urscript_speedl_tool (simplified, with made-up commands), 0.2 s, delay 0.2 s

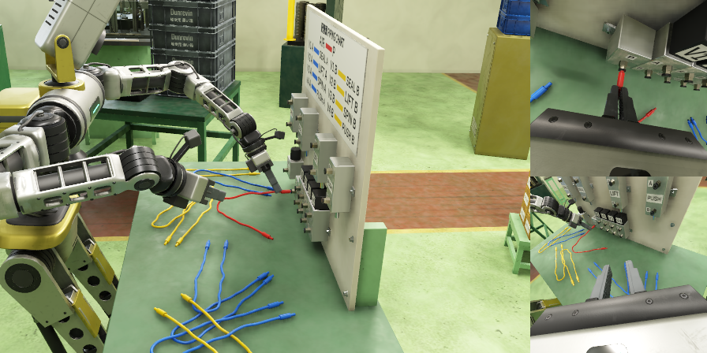R -89 471 1005, 53 51 67, 79 0 -62, 26. L 57 674 1485, 50 85 -19, 7 -26 -96, 4. Base. Camera 758, 1 39 92, 100 -3 0

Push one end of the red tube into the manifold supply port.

right: speedl(in_tool([0.000, 0.000, 0.000, 0.00, 0.00, 0.00]), a=5)
right: rq_move(195)
left: speedl(in_tool([0.000, 0.000, 0.000, 0.00, 0.00, 0.00]), a=5)
left: rq_move(254)
set_base([0.000, 0.000, 0.00])
